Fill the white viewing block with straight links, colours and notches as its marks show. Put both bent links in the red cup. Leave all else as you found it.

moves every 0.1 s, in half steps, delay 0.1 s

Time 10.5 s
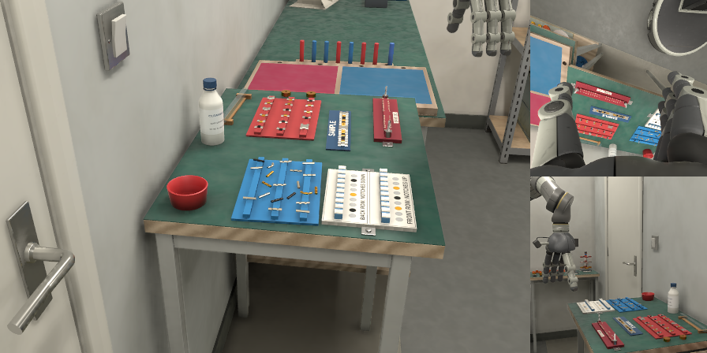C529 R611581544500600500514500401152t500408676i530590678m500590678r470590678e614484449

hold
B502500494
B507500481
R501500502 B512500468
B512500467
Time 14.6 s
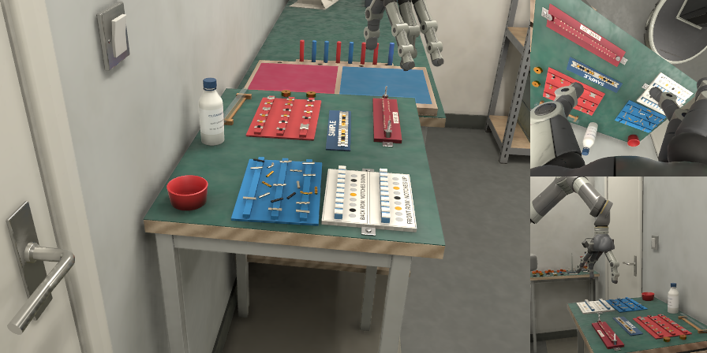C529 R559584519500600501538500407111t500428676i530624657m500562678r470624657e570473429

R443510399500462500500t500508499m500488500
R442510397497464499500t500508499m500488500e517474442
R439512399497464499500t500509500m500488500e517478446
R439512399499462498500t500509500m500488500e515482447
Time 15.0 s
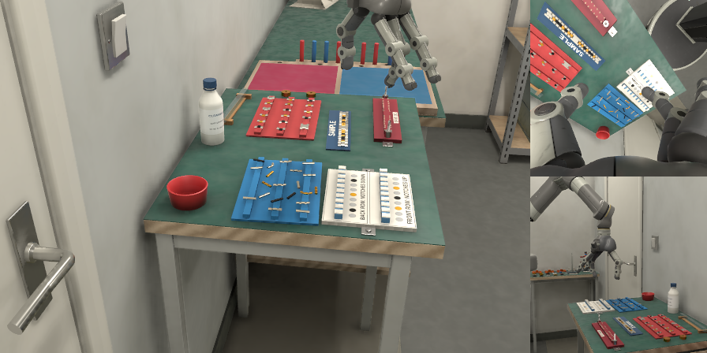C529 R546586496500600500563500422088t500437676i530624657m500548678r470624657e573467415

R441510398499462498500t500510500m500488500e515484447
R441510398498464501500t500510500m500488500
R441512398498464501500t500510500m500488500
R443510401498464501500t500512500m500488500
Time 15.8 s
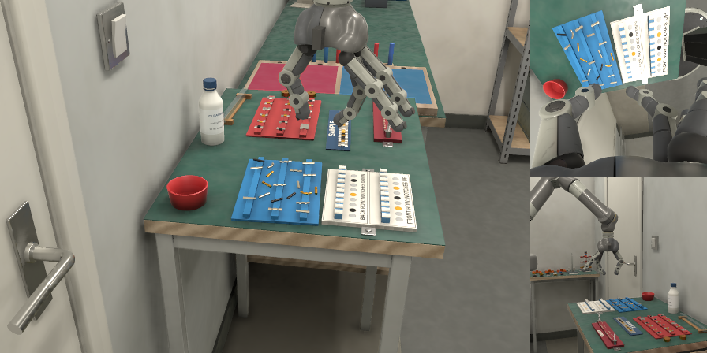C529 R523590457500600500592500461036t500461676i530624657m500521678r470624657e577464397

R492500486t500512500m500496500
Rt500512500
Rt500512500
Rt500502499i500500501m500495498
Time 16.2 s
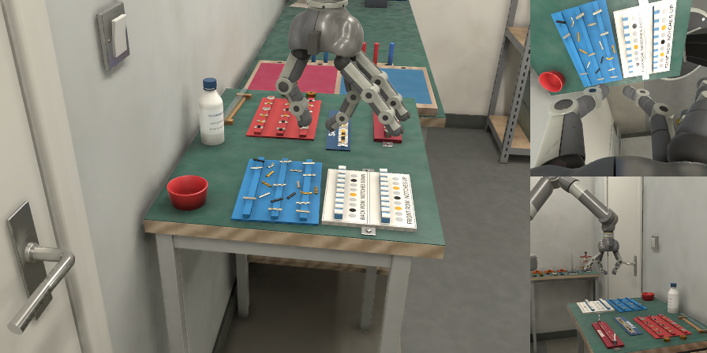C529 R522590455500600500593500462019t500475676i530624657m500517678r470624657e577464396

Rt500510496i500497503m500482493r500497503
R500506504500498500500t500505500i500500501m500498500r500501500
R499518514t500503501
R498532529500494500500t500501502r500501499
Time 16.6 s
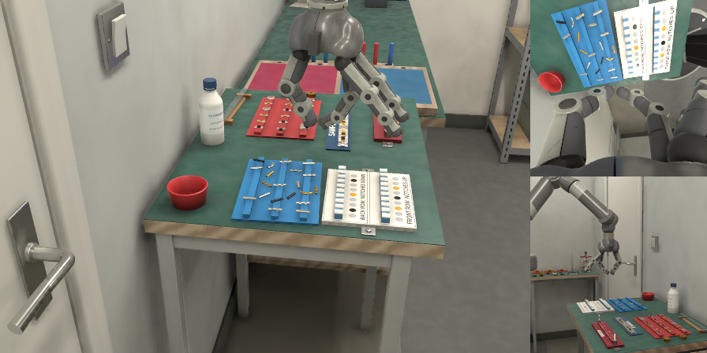C529 R522592457500600500593500463007t500481675i530624658m500511677r470625657e576465397

R498548545500486500500t500499500m500502501
R498562557500478500500t500505498i500497502m500493497r500497503
R498570564500472500500t500502500i500500499m500501500r500501500
R496570565500470500500t500503499i500499500m500496499r500499501
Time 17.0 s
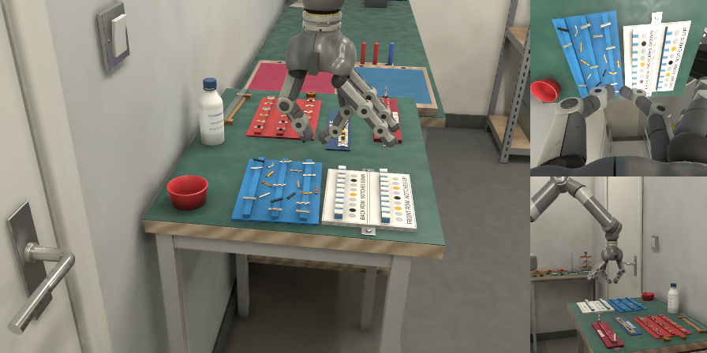C529 R522605468501600500598499478004t500483675i530622659m500510676r470624658e566473407

R497566559501472502500t500507497i500496503m500491496r500496503
R499554549501478502500t500511496m500484493r500492506
R501540537501486502500t500499501i500501500m500506502r500505496
R497524523501492502500t500497502r500504496
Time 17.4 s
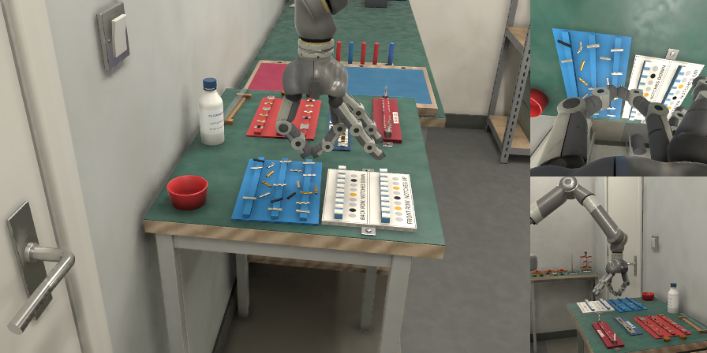C529 R521617479501600500600499495000t500486674i530620660m500506675r470615665e560481418

R499510510t500497502i500505497m500508503r500506495
Rr500505496
Rr500503497
Rr500505496
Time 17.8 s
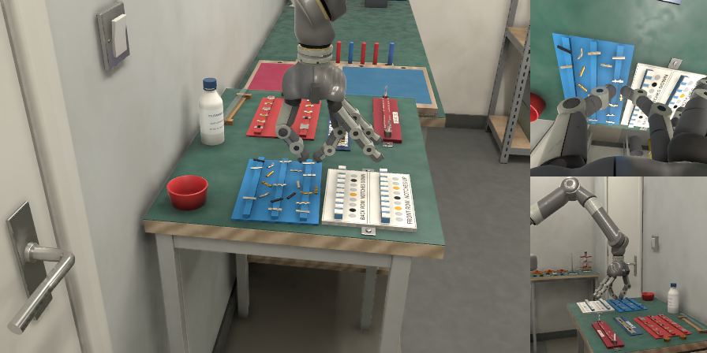C529 R521619481500600500600500496007t500483676i530624658m500514678r470619662e559482419

R500506500r500505496
R502520499500498500500r500508493
R502528499r500504496
R500528500500496500500
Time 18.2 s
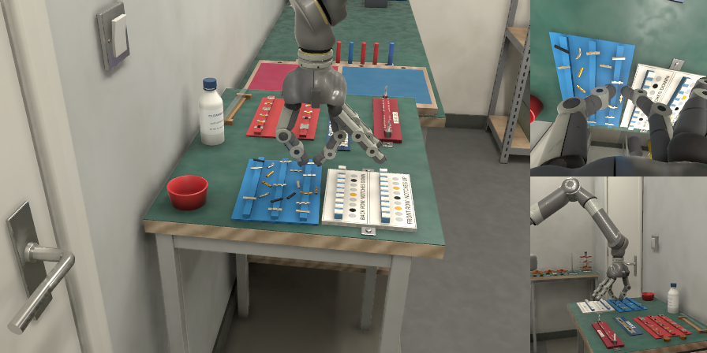C529 R521622481500600500600500497007t500483676i530624658m500514678r470625657e558484420

R500520500
R500514500
R500508500
hold
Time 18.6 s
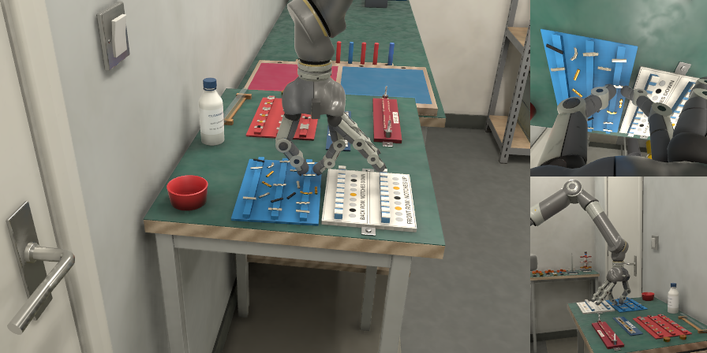C529 R521626481500600500600500499007t500483676i530624658m500514678r470624657e557486421

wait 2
Rt500501500m500499500
Rt500505500m500496500
hold
Rt500505500m500495500
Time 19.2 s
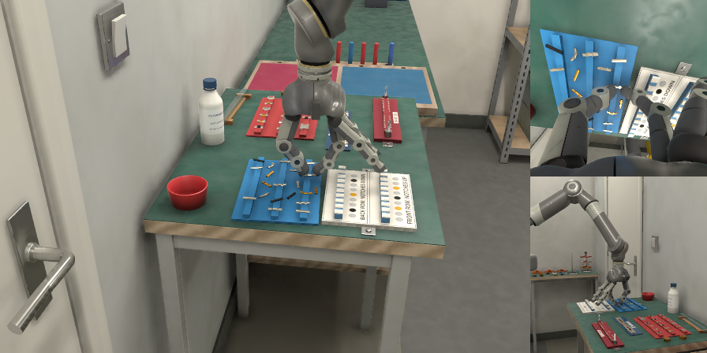C529 R521626480500600500600500499001t500486676i530624658m500511678r470624657e557486421

Rt500505500m500495500
Rt500502499m500496498r500499501
Rt500504497i500497503m500493496r500494505
Rt500504497i500493506r500493506
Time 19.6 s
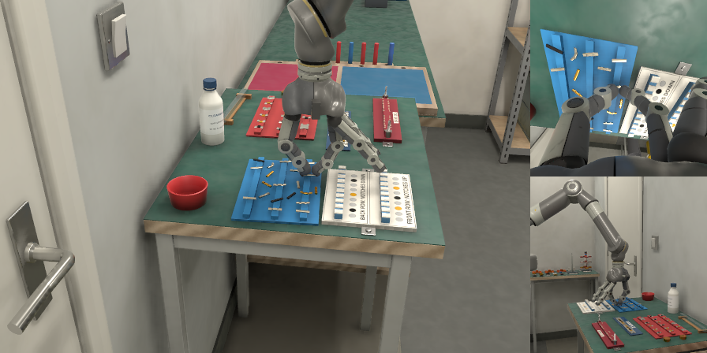C529 R521626480500600500600500499001t500487676i530623658m500511678r470623658e557486421

Ri500491507r500492506
Ri500492506r500492506
R502488499i500494505r500492506
R503472498i500493505r500492505
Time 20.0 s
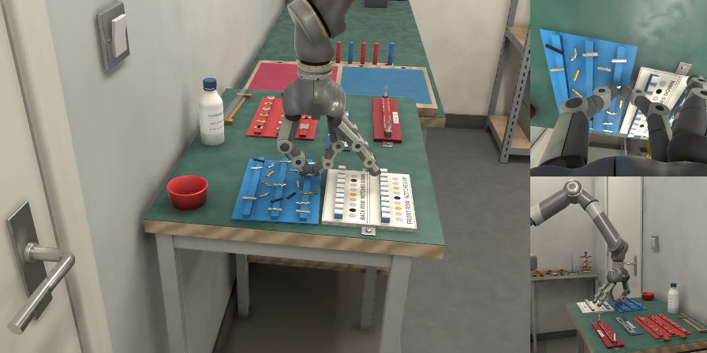C529 R521625480500600500600500499001t500487676i530614666m500511678r470613666e557485421

R518468480500502500500i500493504r500492505
R541474455500506500500i500497502r500492505
R555482436500508500500i500497502r500493504e539452468
R564492428500510500500i500496502r500494503e539454468
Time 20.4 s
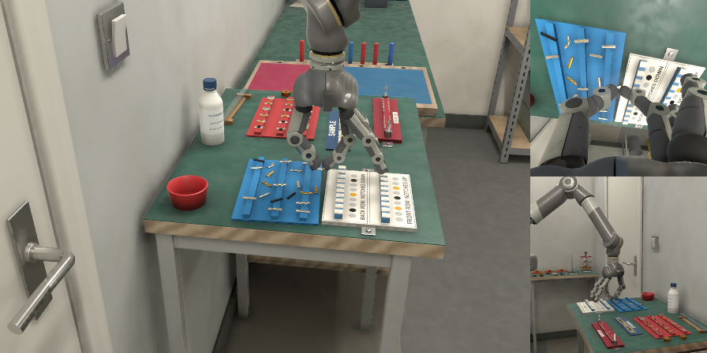C529 R529619472500600500600500495001t500487676i530608670m500511678r470604672e564476415

R570500425499510498500i500497502
R570500422499508498500
R565500425499508498500i500498501
R560502433499508498500i500499500
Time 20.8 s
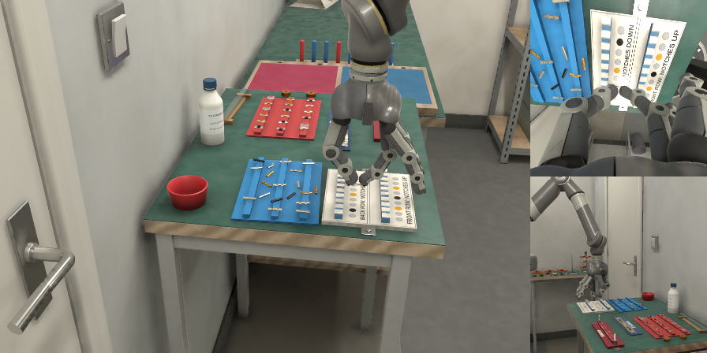C529 R544619455500600500599500488001t500487676i530605672m500511678r470600673e572468408

R546506448499508498500
R533510465i500498501
R517508481
R506504494
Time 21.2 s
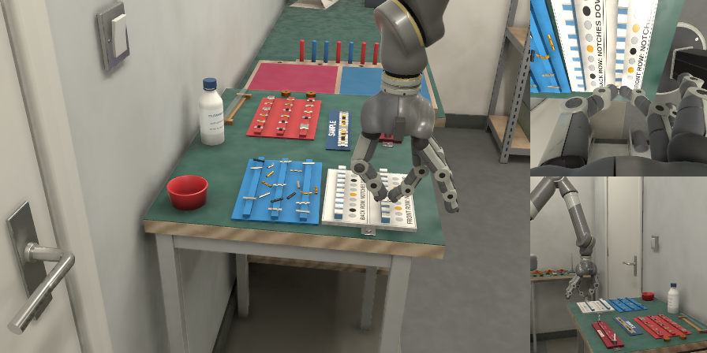C529 R552621447500600500599500484001t500487676i530602673m500511678r470600673e576465405

hold
R500500500500500500500
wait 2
R499508494
R496516489
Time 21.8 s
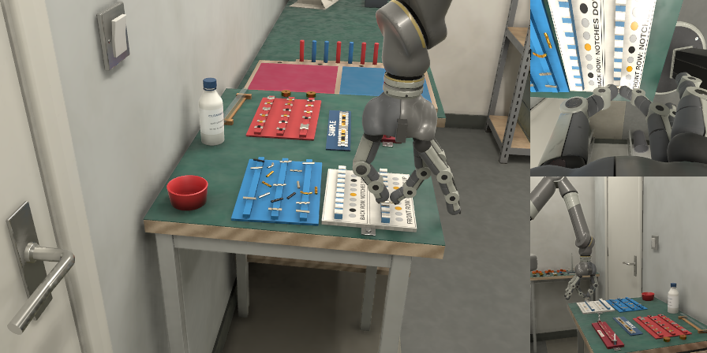C529 R552621447500600500599500484001t500487676i530601673m500511678r470600673e575465405

R497516490
R498512497
hold
R500502500
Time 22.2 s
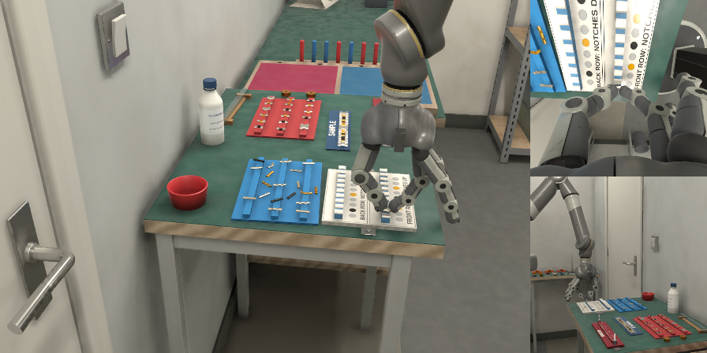C529 R551624445500600500599500485001t500487676i530601673m500511678r470600673e573467406

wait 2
Ri500499500
Rt500503499i500503498m500494498r500504498
Rt500500499i500513492m500499499r500513493
Rt500497500i500516490m500503500r500516490
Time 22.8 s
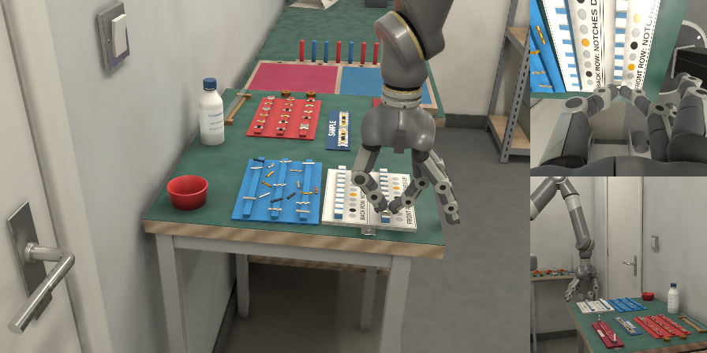C529 R551624445500600500599500484001t500487676i530605671m500511678r470605671e573467406

Rt500496500i500516489m500504500r500519487
Ri500513490r500514489
Ri500509493
hold
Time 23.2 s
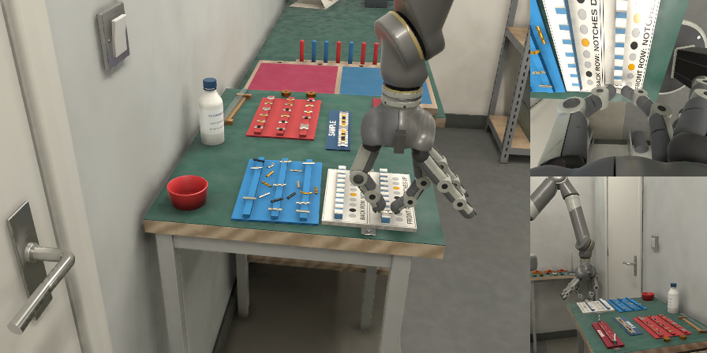C529 R551624445500600500599500484008t500483676i530623658m500515678r470622659e573467406

Rr500503497
R499490503r500504496
R497476506
R483474526500498500500
R467480551500494500500
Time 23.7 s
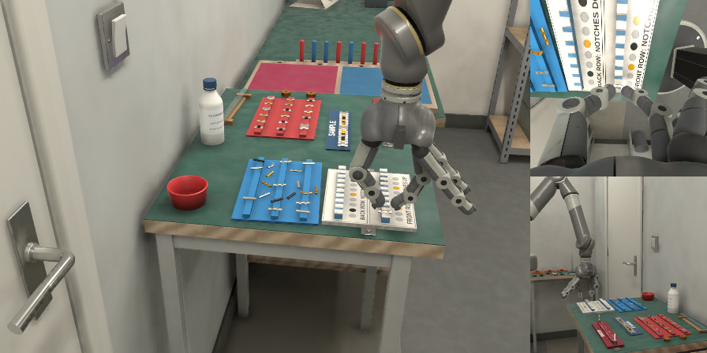C529 R551621446500600500599500485009t500483676i530623658m500515678r470622659e575466405

R456490572500492500500r500503497
R449498583500490500500
R448500586500490500500
R448500586500490500500
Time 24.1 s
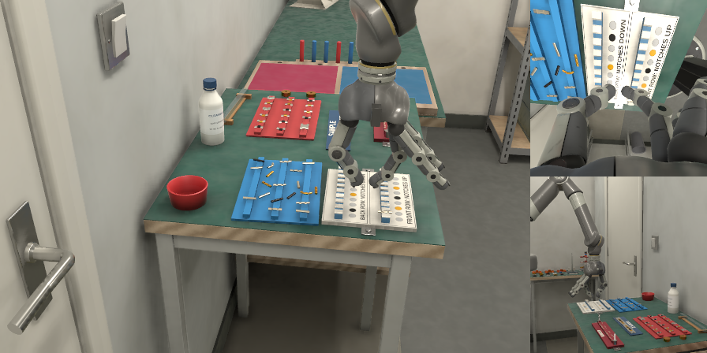C529 R541619462500600500600500491009t500483676i530623658m500515678r470621660e568471412

R448500586501490502500
R448500586501490502500e475536552
R451500579500490500500r500503497e479534552
R454500573501492502500e480534544
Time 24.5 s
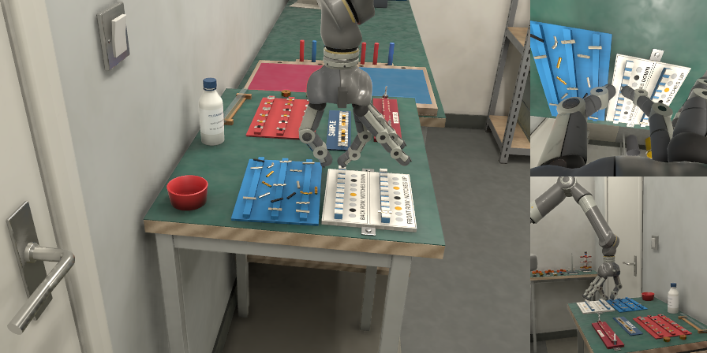C529 R529619481501600500600499499009t500483676i530623658m500515678r470621660e562480423

R464502558501494502500
R475502540501496502500r500503497
R485502522501498502500
R495500507
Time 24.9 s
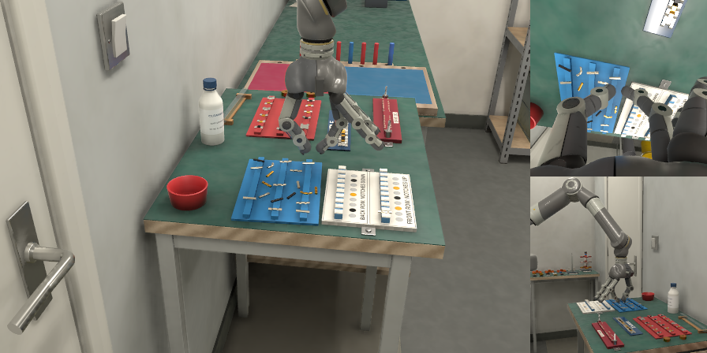C529 R522619492500600500600500503009t500483676i530623658m500515678r470620662e559485428

Rr500503497
hold
Rr500503497
R500508500r500503497
